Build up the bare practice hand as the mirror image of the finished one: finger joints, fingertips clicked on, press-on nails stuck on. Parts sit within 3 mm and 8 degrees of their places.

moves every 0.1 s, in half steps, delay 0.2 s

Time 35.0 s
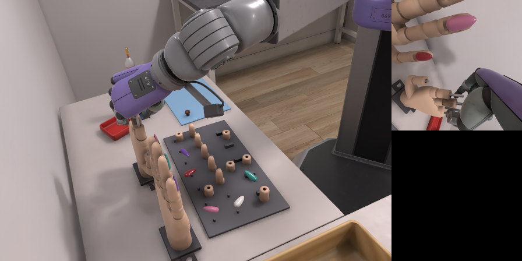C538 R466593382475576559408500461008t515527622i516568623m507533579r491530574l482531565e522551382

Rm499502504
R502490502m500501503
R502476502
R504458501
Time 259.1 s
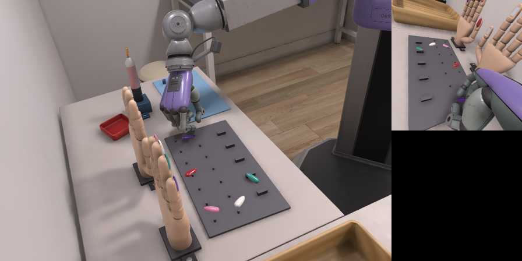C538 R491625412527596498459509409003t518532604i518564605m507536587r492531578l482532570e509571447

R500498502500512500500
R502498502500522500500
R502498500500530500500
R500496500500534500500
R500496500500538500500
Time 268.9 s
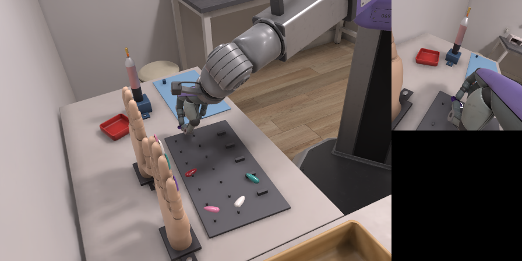C538 R483623408470594486464502593000t518537604i520555602m507533577r492530570l483530562e530572405

R492482497513462510500t500503498i500499500r500500499
R492482497513462510500
R493484495515464510500
R493484495515464510500
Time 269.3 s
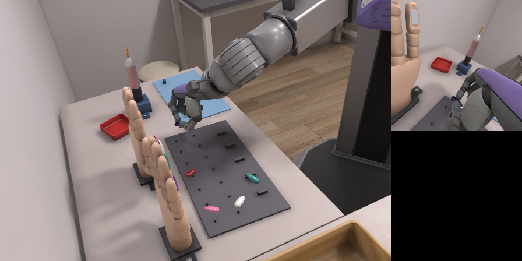C538 R482619407467594486441491580000t518538604i519555602m507533577r492530570l483530562e536572409

R491484495517464511500
R492484497519464511500
R493484495519466511500
R493484495519466511500
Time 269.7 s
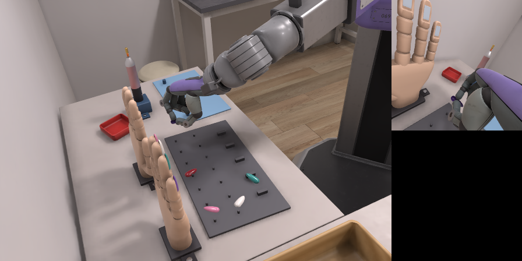C538 R480616406465593488423479560000t518538604i519555603m507533578r492530570l483530562e540572413

R491484495518466513500
R493484495520466513500
R493484493521468511500
R493484495521470511500
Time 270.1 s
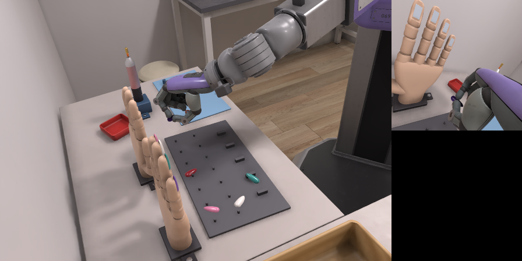C538 R478613405460591492414465536000t518538604i519555603m507533578r492530570l483530562e543573417

R491484495523468511500
R493484495522468513500
R493484495522470513500
R495484493522470513500
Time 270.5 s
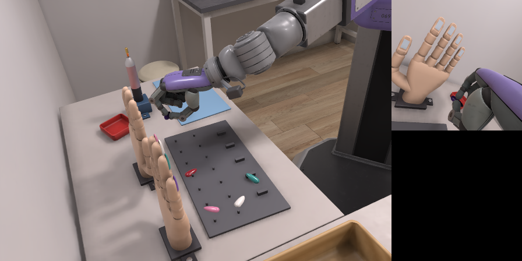C538 R476610404454589496412454510000t518538604i519556603m507533578r492530570l483530562e544573420

R493484493524470514500
R493486495524470514500
R493486495524472514500
R495486495524472514500
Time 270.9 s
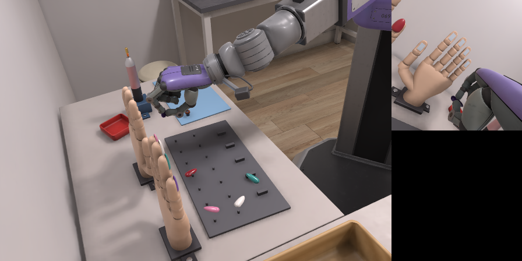C538 R474607402446584500417447483000t518538604i519556603m507533578r492530570l483530562e544573424

R495484495524472514500
R495484495524472516500
R495484495526472516500
R495486495526472516500
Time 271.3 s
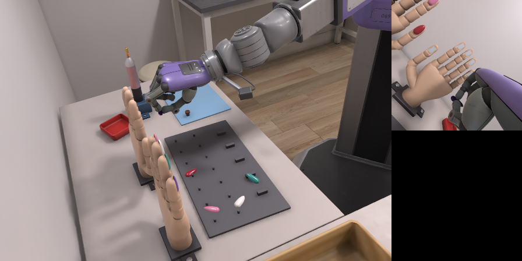C538 R472604401438578503428445458000t518538604i519556603m507533578r492530570l483530562e544573427

R495484495526474516500
R495484495526474516500
R496484497526474516500
R496484497524474518500
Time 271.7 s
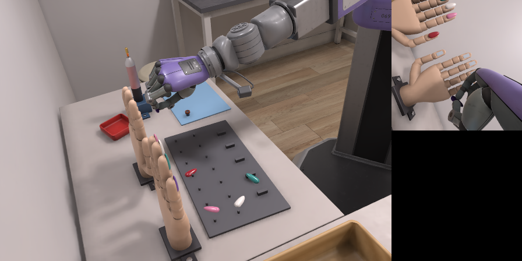C538 R471601400428570504445447435000t518538604i519556603m507533578r492530570l483530562e542573430

R497482495524474518500
R495484495526474518500
R496484497526474518500
R496484497526474518500
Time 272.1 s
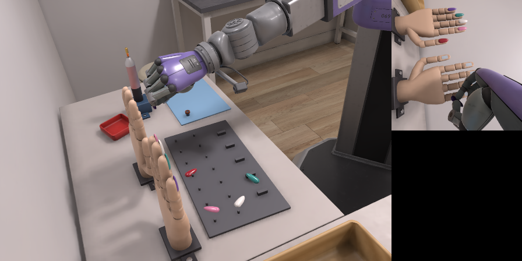C538 R470597399419559502465455418000t518538604i519556603m507533578r492530570l483530562e540572434

R496484497526474518500
R496484497526474518500
R496484497525476520500
R496484497523476520500
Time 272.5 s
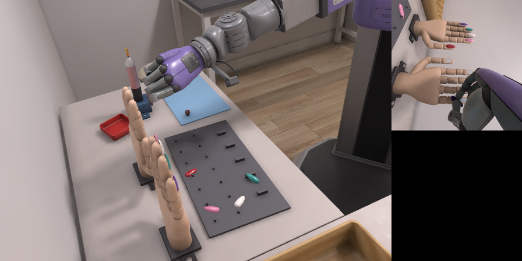C538 R469594398413548497486468406000t518538604i519556603m507533578r492530570l483530562e537571437

R494486497523476520500
R494486497524476518500
R496490497514484512500
hold
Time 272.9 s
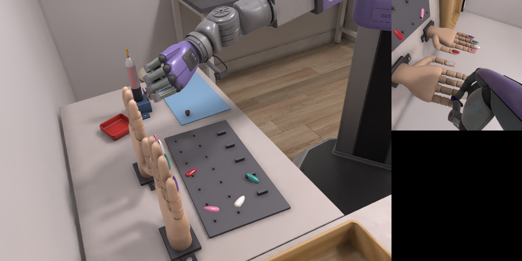C538 R468591397408537489506485401000t518538604i519556603m507533578r492530570l483530562e534569440

hold
R502498502500500500500
hold
hold
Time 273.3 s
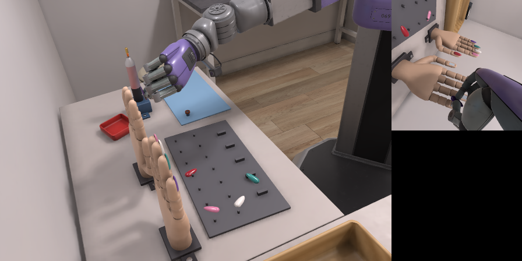C538 R467590396407534485512489401000t518538604i519556603m507533578r492530570l483530562e532568441

R496496499509490507500
R490494497520480515500
R486494496522478517500
R486496496520480515500
R484496496513486510500
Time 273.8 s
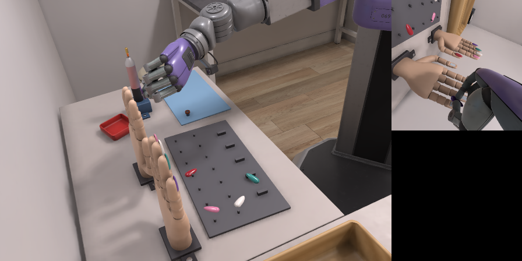C538 R466589396406530481518497402000t518538604i519556603m507533578r492530570l483530562e530567442

R482498495507492505500
R488498496
hold
hold
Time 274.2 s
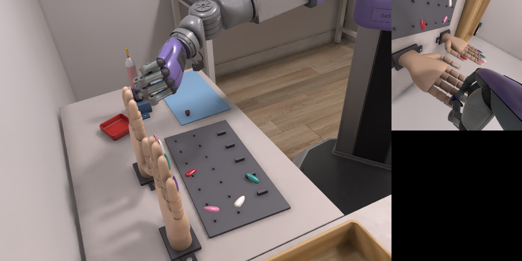C538 R463588395407525475528508404000t518538604i519556603m507533578r492530570l483530562e524566442

hold
R496496499513500508500
R492494499522500513500t501502499i501497498
R492494497519500511500
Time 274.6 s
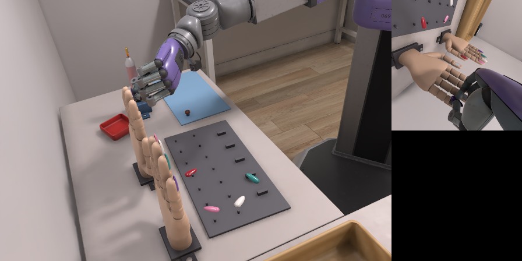C538 R463588394407525474529509405000t518538604i519556603m507533578r492530570l483530562e524566442

R492498497
R494498497
R496498499
R496500497
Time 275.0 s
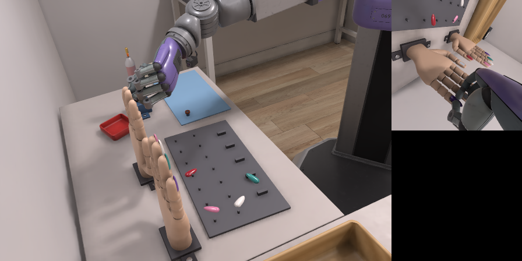C538 R461588394405521477528521406000t518538604i520555602m507533578r492530570l483530562e523564440

hold
R496500499
hold
hold
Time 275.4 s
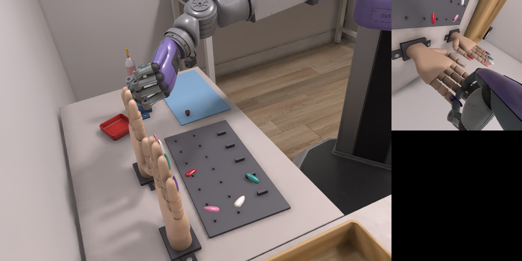C538 R460588393405521477528521406000t518537604i520555602m507533578r492530570l483530562e523564439

hold
R500500500i500499500
R502500500
R502500500
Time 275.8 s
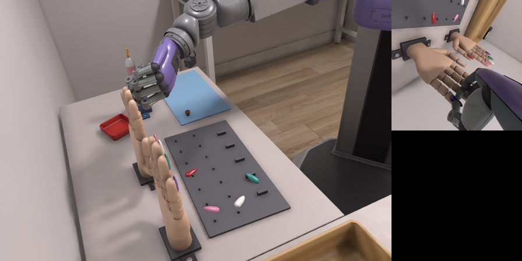C538 R460588393405521477528521406000t518537604i520555602m507533578r492530570l483530562e522564439

R504500501
R504498503
R504498503
hold
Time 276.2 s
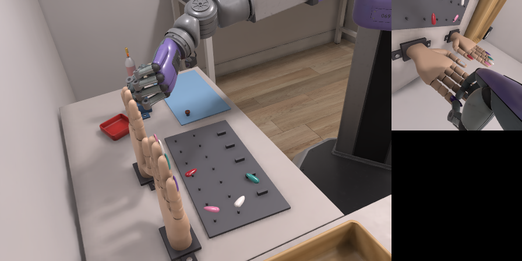C538 R460588394405521477528521406000t518538604i520555602m507533578r492530570l483530562e523564439

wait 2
R498498500
R494498497
R492498497
hold
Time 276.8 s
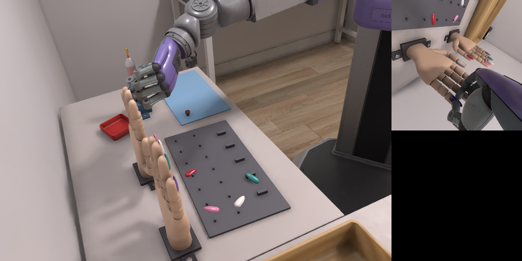C538 R460588394405521477528521406000t518538604i520555602m507533578r492530570l483530562e523564440

R496500499
hold
hold
R500500500
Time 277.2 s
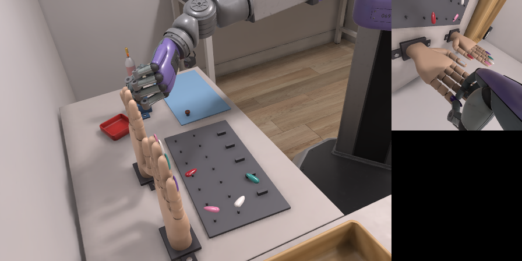C538 R460587393405521477528521406000t519538604i520555602m507533578r492530570l483530562e522564439

R502500502
R504500503
R506500503
hold
R504498503
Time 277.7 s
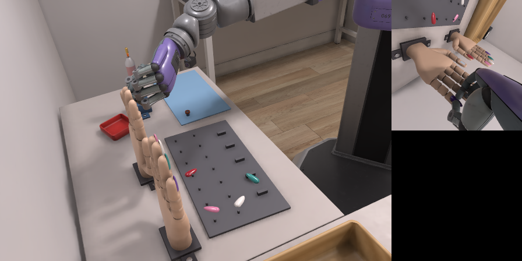C538 R460588393405522477528521406000t518538604i520555602m507533578r492530570l483530562e523564439

hold
hold
R502498500
hold
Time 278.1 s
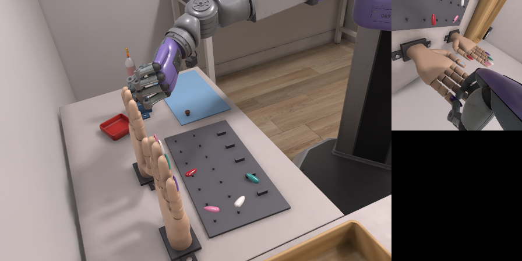C538 R461588394405521477528521406000t518538604i520555602m507533578r492530570l483530562e523564440

hold
R496500499
R490500497
R490498497
R492498497
hold
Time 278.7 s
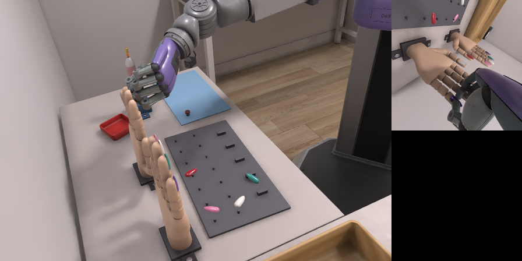C538 R460588393405522477528521406000t518538604i520555602m507533578r492530570l483530562e522564439

hold
hold
R498500502
R502500502t500503498i500499501
R504500503
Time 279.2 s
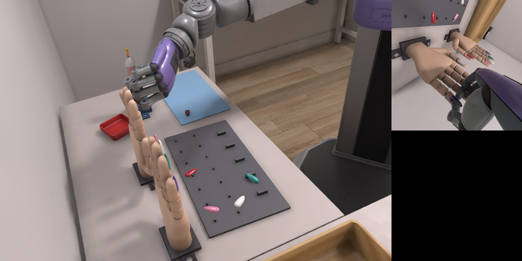C538 R460587393405522477528521406000t519537604i520555602m507533578r492530570l483530562e522564439

R506500503
R506500503
R506500503
hold
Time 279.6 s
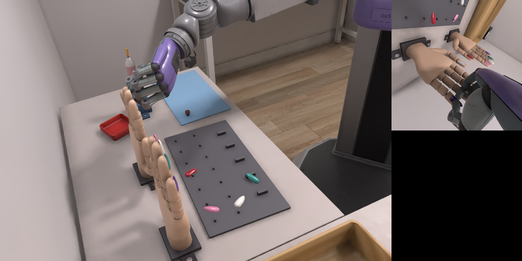C538 R460588394405522477528521406000t518538604i520555603m507533578r492530570l483530562e523564439

hold
hold
R494498497
R488498496
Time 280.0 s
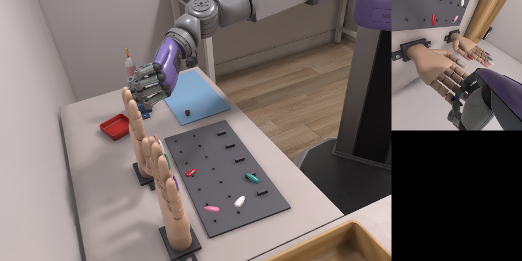C538 R461588394405521477528521406000t518538604i520556604m507533578r492530570l483530562e523564440

R488498496
R490500497
hold
hold
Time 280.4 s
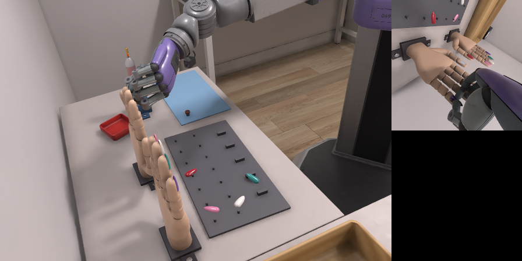C538 R460587393405522477528521406000t518538604i520556603m507533578r492530570l483530562e522564439

hold
R496500499
R500500500
R504500503
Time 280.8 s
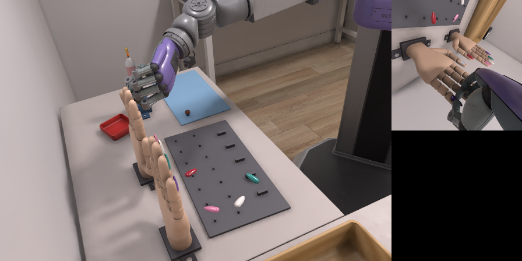C538 R460587393405522477528521406000t518538604i520556603m507533578r492530570l483530562e522564439

R506500503i500497498
R506500503
hold
hold
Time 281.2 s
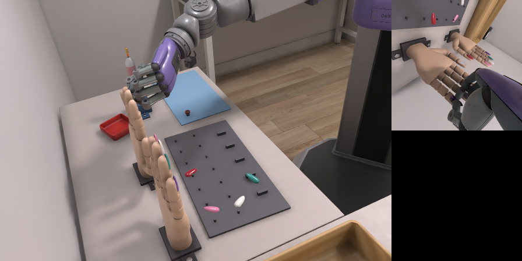C538 R460588394405522477528521406000t518538604i520556604m507533578r492530570l483530562e523564440

hold
R515498506500502502500
R531500511498504502500
R555508512495508503500
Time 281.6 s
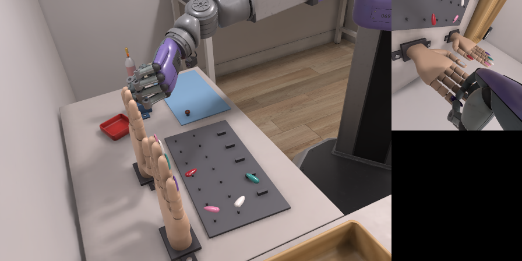C538 R461588394405521477528521406000t518538604i519556603m507533578r492530570l483530562e523564440

R572518509491514507500
R583530502489518508500
R587540499489522508500
R576542495491520509500
